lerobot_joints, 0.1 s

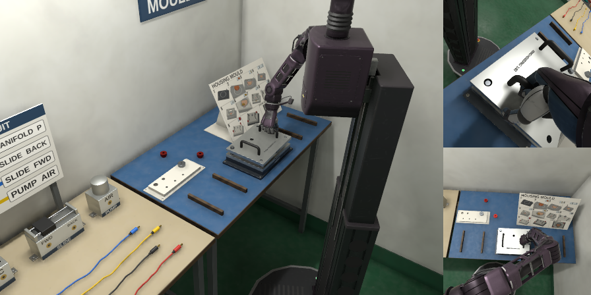R joints -6 73 -53 72 125 -35 -105, 184 -449 85, -21 -22 -95, 36 89 -29, 6, tips 18 17 103, 18 36 58, 5 34 55, -8 29 57, -17 29 70. Torso joints 934. Base. Camera 242 1108 1070, 10 -82 -57, -99 -11 0
{"j1.pos": -5.6, "j2.pos": 73.0, "j3.pos": -53.5, "j4.pos": 72.3, "j5.pos": 124.9, "j6.pos": -35.3, "j7.pos": -105.5, "grip.pos": 7, "thumb_x.pos": 17.6, "thumb_y.pos": 16.7, "thumb_z.pos": 103.5, "index_x.pos": 18.0, "index_y.pos": 35.8, "index_z.pos": 57.6, "middle_x.pos": 4.9, "middle_y.pos": 34.4, "middle_z.pos": 55.4, "ring_x.pos": -8.1, "ring_y.pos": 29.3, "ring_z.pos": 56.8, "little_x.pos": -17.1, "little_y.pos": 29.0, "little_z.pos": 70.1, "t1.pos": 933.9, "forward.pos": 0.0, "left.pos": 0.0, "turn_left.pos": 0.0}

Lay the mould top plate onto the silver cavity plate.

{"j1.pos": -8.1, "j2.pos": 71.6, "j3.pos": -50.4, "j4.pos": 70.2, "j5.pos": 129.9, "j6.pos": -36.3, "j7.pos": -112.2, "grip.pos": 0, "thumb_x.pos": 16.2, "thumb_y.pos": 24.6, "thumb_z.pos": 103.5, "index_x.pos": 17.9, "index_y.pos": 34.3, "index_z.pos": 50.4, "middle_x.pos": 5.3, "middle_y.pos": 36.2, "middle_z.pos": 56.5, "ring_x.pos": -8.6, "ring_y.pos": 30.5, "ring_z.pos": 57.7, "little_x.pos": -15.7, "little_y.pos": 27.6, "little_z.pos": 68.4, "t1.pos": 934.4, "forward.pos": 0.0, "left.pos": 0.0, "turn_left.pos": 0.0}
